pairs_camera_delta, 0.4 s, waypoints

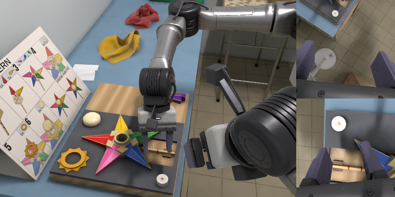R 24 127 781, 2 97 24, -100 3 -4, 50. L 118 82 474, -12 28 95, 98 -14 17, 94. Base. Camera 713, 0 -77 -63

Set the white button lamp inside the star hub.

R: position x=+10 y=+18 z=-23 rotation rx=-7.4 ry=+24.4 rz=+22.3 | base forward=+0 left=+0 turn_left=+0.0
